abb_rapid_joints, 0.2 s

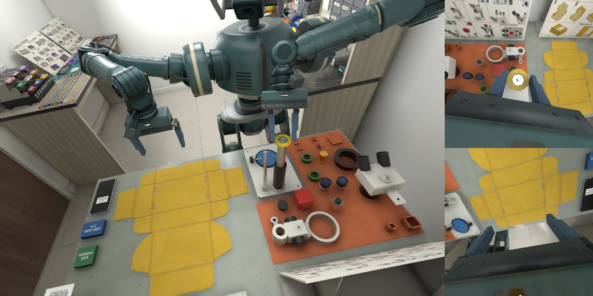R joints 1 109 15 123 -65 93 -144, 320 -358 246, 0 0 -100, 0 -100 0, 110. L joints 124 18 -99 124 -100 74 95, 394 -19 259, 59 -16 -79, -26 -97 0, 45. Torso joints 404. Base. Camera 775 -187 667, -69 0 -73, 15 98 -14
T_ROB_R: MoveAbsJ [0.9,108.9,15.4,123.3,-65.4,92.5,-143.8], vmax, fine, tool0;
T_ROB_R: g_MoveTo 110.0;
T_ROB_L: MoveAbsJ [124.4,17.8,-99.2,123.8,-100.3,74.3,95.2], vmax, fine, tool0;
T_ROB_L: g_MoveTo 44.5;
Set_torso [403.7];
Set_base [0.0,0.0,0.0];

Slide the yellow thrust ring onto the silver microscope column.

T_ROB_L: MoveAbsJ [122.1,16.9,-101.5,125.1,-104.4,73.6,98.1], vmax, fine, tool0;
T_ROB_L: g_MoveTo 35.1;
